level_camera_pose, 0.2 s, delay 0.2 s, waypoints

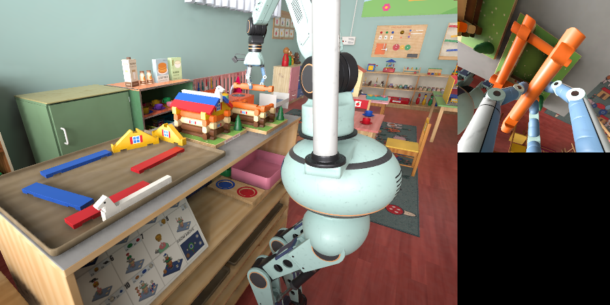R 116 190 1248, -2 100 -2, 55 3 84, 29, tips 0 -18 148, 19 15 148, -22 13 147. Base. Camera 1197, 0 40 92, 100 -1 0
R529548562498600498555503584029t500500500i500500500m500500500 B500500500

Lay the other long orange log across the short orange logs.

R534563568499600498555502584014t500526485i490480493m509481493 B500499500
